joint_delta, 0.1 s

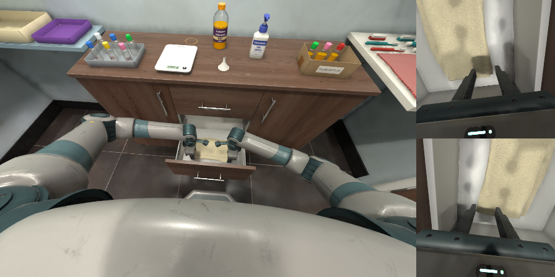R joints 34 26 -71 100 39 -87 -23, 463 -103 395, 2 0 -100, 100 -1 2, 52. L joints 53 30 -99 100 51 -71 -11, 469 123 393, 2 0 -100, -100 2 -2, 52. Torso joints 502. Base. Head 4 60. Camera 121 5 1210, 50 4 -87, 7 -100 0

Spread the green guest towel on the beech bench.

R517504512529528462507500 L527508503529534479503500 B500500500 E500500
